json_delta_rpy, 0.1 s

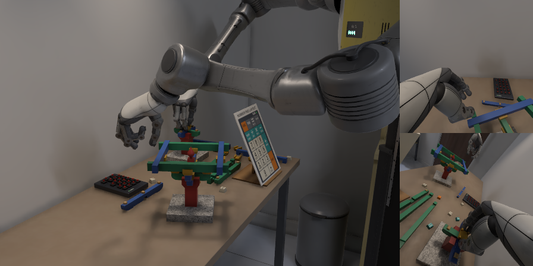R 455 -500 910, 2 -2 -100, 76 65 0, 19, tips 15 31 134, 25 65 135, 7 67 135, -11 46 60. L 674 -69 1007, -14 -36 -92, -96 29 4, 25, tips 15 -30 134, 26 -71 136, 7 -72 136, -11 -43 71. Base. Camera 797 794 1288, -28 -92 -29, -96 29 0

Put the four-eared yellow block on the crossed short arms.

{"right": {"grip": 0.04, "thumb": {"thumb_x": 0.0, "thumb_y": -4.0, "thumb_z": 1.2}, "index": {"index_x": 0.3, "index_y": 1.9, "index_z": 1.6}, "middle": {"middle_x": 0.5, "middle_y": 1.6, "middle_z": 0.9}}, "left": {"grip": 0.25}}
